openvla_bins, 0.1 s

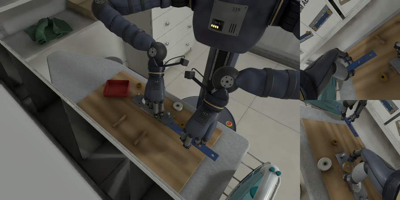R 39 31 767, 5 63 78, -10 78 -62, 55, tips 15 12 124, 24 82 126, 6 82 125, -10 40 66, -21 39 60. L 134 124 615, 5 63 78, 66 -61 45, 20, tips 15 -30 124, 24 -65 126, 6 -65 126, -10 -43 56, -22 -42 51. Base. Camera 1536, -5 -63 -78

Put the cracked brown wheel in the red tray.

128 129 128 128 128 128 148 128 128 128 128 128 128 128 128 128 128 128 128 128 128 128 128 128 128 128 128 128 15 128 128 128 128 128 128 128 128 128 128 128 128 128 128 128 128 128 128
